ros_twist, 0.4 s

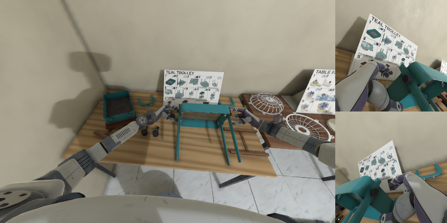R 591 -360 124, 4 94 -33, 99 0 13, 76, tips 15 2 124, 24 92 126, 6 92 125, -10 40 67, -22 39 59. L 592 -5 117, 4 -94 -33, -99 0 -13, 76, tips 15 -1 125, 23 -93 125, 6 -92 125, -10 -40 66, -21 -39 60. Base. Head 5 49. Camera 128 6 678, 65 5 -76, 8 -100 0

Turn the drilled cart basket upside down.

right_twist: {linear: {x: 0.004, y: 0.033, z: -0.017}, angular: {x: -0.01, y: 0.00, z: 0.01}}
right_gripper: {position: 0.076}
right_thumb: {thumb_x: 0.000, thumb_y: 0.000, thumb_z: 0.000}
right_index: {index_x: 0.000, index_y: 0.000, index_z: 0.000}
right_middle: {middle_x: 0.000, middle_y: 0.000, middle_z: 0.000}
right_ring: {ring_x: 0.000, ring_y: 0.000, ring_z: 0.000}
right_little: {little_x: 0.000, little_y: 0.000, little_z: 0.000}
left_twist: {linear: {x: 0.000, y: -0.001, z: -0.001}, angular: {x: 0.00, y: 0.00, z: 0.00}}
left_gripper: {position: 0.076}
left_thumb: {thumb_x: 0.000, thumb_y: 0.000, thumb_z: 0.000}
left_index: {index_x: 0.000, index_y: 0.000, index_z: 0.000}
left_middle: {middle_x: 0.000, middle_y: 0.000, middle_z: 0.000}
left_ring: {ring_x: 0.000, ring_y: 0.000, ring_z: 0.000}
left_little: {little_x: 0.000, little_y: 0.000, little_z: 0.000}
cmd_vel: {linear: {x: 0.000, y: 0.000}, angular: {z: 0.000}}
head: {pan: 0.00, tilt: 0.00}
